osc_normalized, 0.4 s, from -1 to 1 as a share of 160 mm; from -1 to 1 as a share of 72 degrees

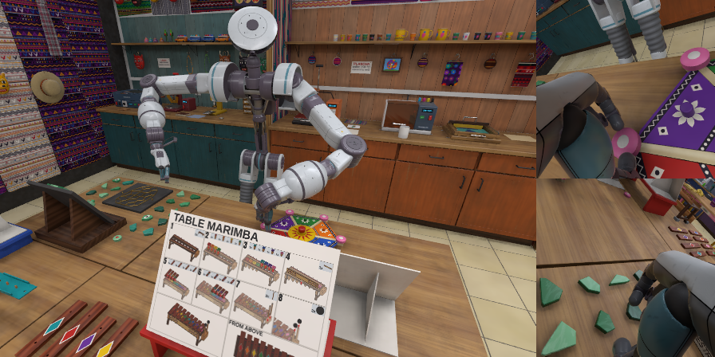R 421 -350 914, 1 0 -100, 74 67 0, 31, tips 24 22 136, 24 94 137, 9 54 93. L 500 240 819, -1 1 -100, 76 65 0, 20, tips 25 -30 133, 26 -85 134, 9 -56 79. Base. Camera 1439 609 1536, -85 -32 -43, -35 94 1

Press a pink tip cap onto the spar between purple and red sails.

[0.000, 0.000, 0.000, 0.000, 0.000, 0.000, 0.47, 0.000, 0.000, 0.000, 0.000, 0.000, 0.000, 0.000, 0.000, 0.000, 0.012, 0.003, 0.063, 0.000, 0.000, 0.010, 0.60, 0.000, 0.035, 0.005, -0.003, -0.033, 0.002, 0.000, 0.007, 0.006, 0.000, 0.000, 0.000]
